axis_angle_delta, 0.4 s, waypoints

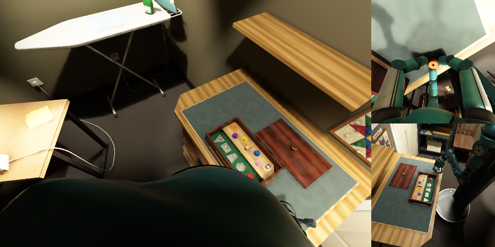R 214 -233 26, -1 0 -100, -97 25 1, 26, tips 0 -22 152, 18 11 152, -18 10 152. Base. Camera 91 29 703, 47 22 -86, 43 -90 0

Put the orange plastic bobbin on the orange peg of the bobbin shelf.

position: 0.0 0.0 -0.1; gripper: 1.6; thumb: 0.0 0.6 0.0; index: -0.4 -0.3 0.1; middle: 0.3 -0.2 0.1
base: 0.0 0.0 0.0
